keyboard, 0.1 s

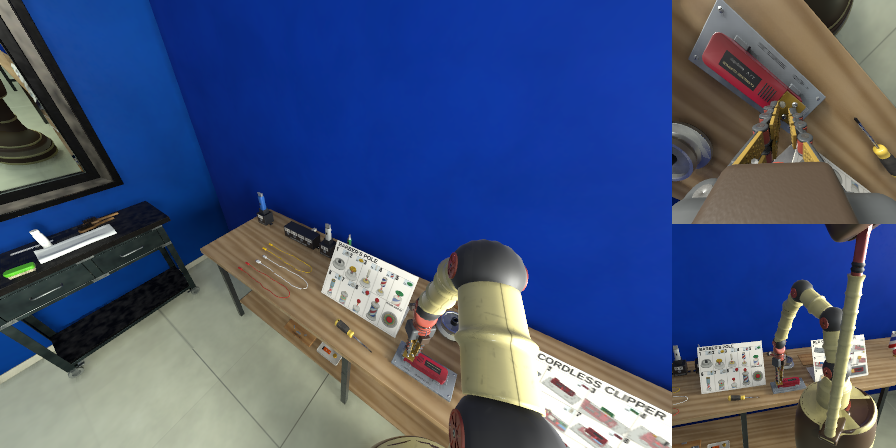R 304 943 444, 0 100 -1, -99 0 -13, 14. Base. Camera 1013, 0 59 81, 100 0 0

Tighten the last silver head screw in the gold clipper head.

> d1 q13
